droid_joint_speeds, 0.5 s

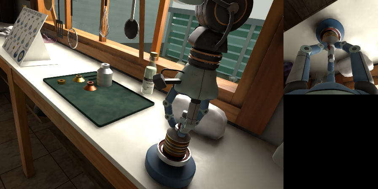R joints 16 33 74 4 66 -84, 556 -154 129, 0 3 -100, 41 91 3, 23, tips 0 -19 147, 17 10 147, -16 10 146. Torso joints 280. Base. Camera 326 -442 351, 34 84 -41, 94 -30 16

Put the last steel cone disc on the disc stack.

[0.00, 0.01, 0.00, 0.00, -0.01, 0.00, 0.84, 0.000, -0.011, 0.003, 0.010, 0.007, 0.004, -0.009, 0.006, 0.004, 0.000, 0.000, 0.000, 0.000]
